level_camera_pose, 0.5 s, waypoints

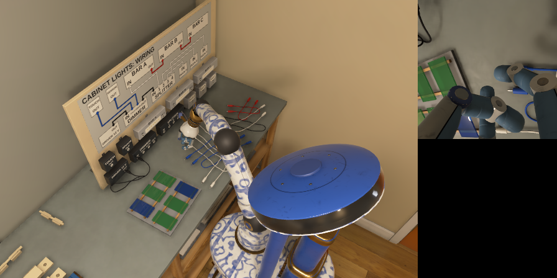R -137 1245 1044, -41 91 -8, 90 41 10, 26, tips 0 28 102, 15 9 146, -15 9 146. Base. Camera 1360, 0 76 65, 100 0 0
R466811511459591492590541510026t500500500i500500500m500500500 B500500500

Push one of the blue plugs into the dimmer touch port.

R475812512462586467571550549026
